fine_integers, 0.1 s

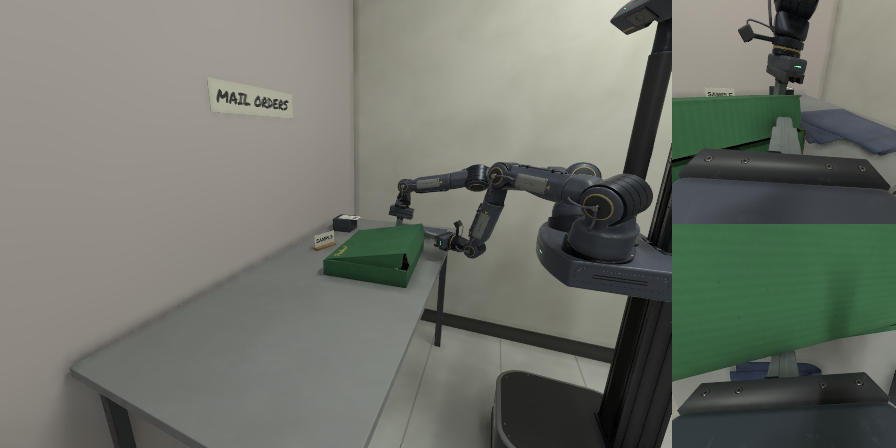R 734 -223 78, 14 7 -99, 99 5 15, 0. L 584 -173 93, 91 -41 5, -41 -91 -3, 0. Base. Camera 348 1212 520, 44 -86 -27, -89 -45 -2
73435,-22333,7804,21186,22321,2293,0,58407,-17344,9329,19416,-4443,20439,0,0,0,0

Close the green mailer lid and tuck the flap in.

73380,-22262,7189,21214,22337,2291,0,58692,-17375,9731,19400,-4430,20465,440,-7,-2,1
